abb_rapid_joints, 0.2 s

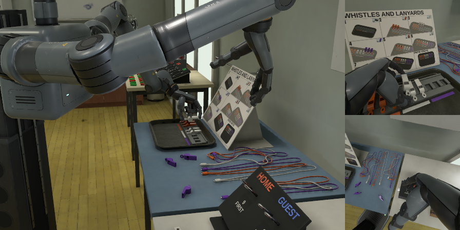R joints 79 49 -44 57 -88 107 -152, 589 -137 385, -62 24 -75, 78 15 -61, 96, tips 17 -13 122, 29 106 123, 6 107 125, -18 107 121. L joints 27 114 -92 108 67 27 66, 393 536 71, 22 -49 -84, -93 -37 -3, 39, tips 16 -9 123, 27 -85 125, 6 -44 71, -13 -40 64. Torso joints 657. Base. Camera 597 -975 558, -18 94 -30, 98 18 -1
T_ROB_R: MoveAbsJ [79.5,49.1,-43.7,57.1,-88.2,107.0,-151.8], vmax, fine, tool0;
T_ROB_R: g_MoveTo 96.0;
T_ROB_R: Set_thumb [16.8,-12.7,121.9];
T_ROB_R: Set_index [29.1,106.0,123.5];
T_ROB_R: Set_middle [5.6,106.9,124.6];
T_ROB_R: Set_ring [-18.0,106.8,121.1];
T_ROB_L: MoveAbsJ [27.4,113.8,-92.2,108.2,66.5,27.3,66.3], vmax, fine, tool0;
T_ROB_L: g_MoveTo 39.4;
T_ROB_L: Set_thumb [16.4,-8.6,123.5];
T_ROB_L: Set_index [27.0,-84.7,125.2];
T_ROB_L: Set_middle [5.6,-44.2,70.8];
T_ROB_L: Set_ring [-13.2,-40.4,63.5];
Set_torso [657.5];
Set_base [0.0,0.0,0.0];

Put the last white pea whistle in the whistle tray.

T_ROB_R: MoveAbsJ [79.4,49.1,-43.7,57.1,-88.2,107.0,-151.9], vmax, fine, tool0;
T_ROB_R: Set_thumb [16.8,-12.6,122.0];
T_ROB_R: Set_index [29.1,105.9,123.5];
T_ROB_L: MoveAbsJ [27.2,112.0,-93.0,106.7,72.6,28.3,64.0], vmax, fine, tool0;
T_ROB_L: g_MoveTo 36.9;
T_ROB_L: Set_thumb [16.6,-9.8,123.5];
T_ROB_L: Set_index [27.0,-82.8,125.2];
T_ROB_L: Set_middle [5.6,-44.1,71.6];
T_ROB_L: Set_ring [-13.1,-40.4,63.5];
Set_base [0.0,0.1,0.0];
